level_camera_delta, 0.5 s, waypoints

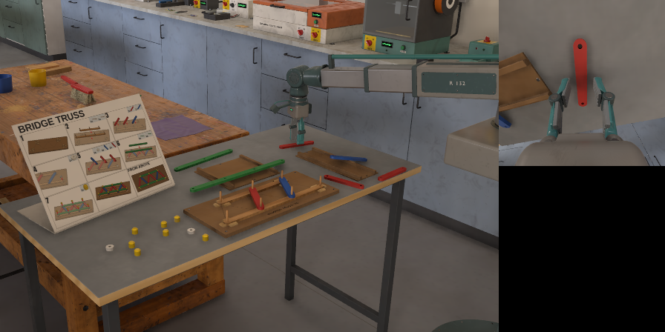R 178 759 2104, 0 100 0, -41 0 91, 40. Base. Camera 790, 0 38 92, 100 -1 0

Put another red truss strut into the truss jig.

R500514500500500500460
